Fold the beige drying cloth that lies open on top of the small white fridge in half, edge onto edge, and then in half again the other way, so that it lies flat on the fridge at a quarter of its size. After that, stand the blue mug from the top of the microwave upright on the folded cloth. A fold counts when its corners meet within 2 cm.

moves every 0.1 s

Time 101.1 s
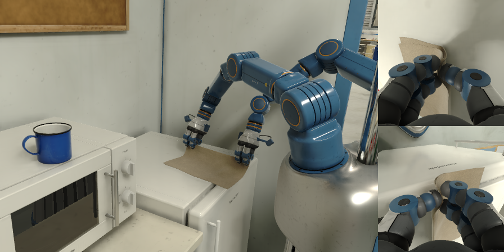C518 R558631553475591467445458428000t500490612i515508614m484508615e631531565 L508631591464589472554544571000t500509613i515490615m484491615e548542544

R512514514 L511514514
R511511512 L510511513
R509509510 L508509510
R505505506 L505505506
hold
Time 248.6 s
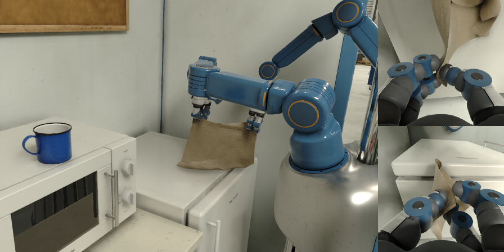C518 R568600564487599498451492413000t500498615i516523615m481511621e630496543 L514602594491600499451495413000t500509612i516490614m485491614e512549517

R503449505501500498500 L503448506502500501500
R504448506502500498500 L503448507502500501500e508476504
R504448506502499497500 L503448507503500502500e509477505
R504448506 L503448507503500502500
R503449506501500498500 L503449507502500501500
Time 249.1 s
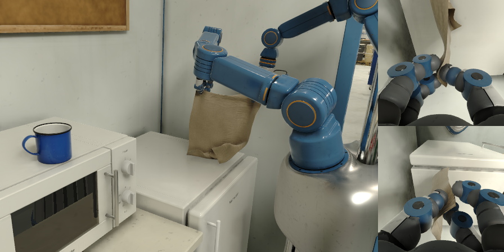C518 R569571567491600501451496413000t500498615i516523615m481511621e638486535 L515573598488599504451498413000t500509612i516490614m484491614e516535520

R504452506502501498500 L503452506502500501500e516470505
R503457505502500498500 L502456505502500502500e517471504
R502467503501500498500 L502466504502500501500
R502478502 L501478503
R501489501 L500489502501500501500
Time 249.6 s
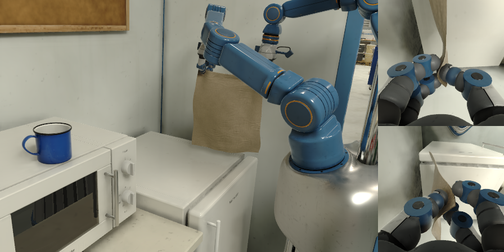C518 R571550570494600503451499413000t500498615i516523615m481511621e641483532 L516552601486599508451500413000t500509612i516490614m484491614e524523523

hold
hold
R500500499501500500500
hold
hold
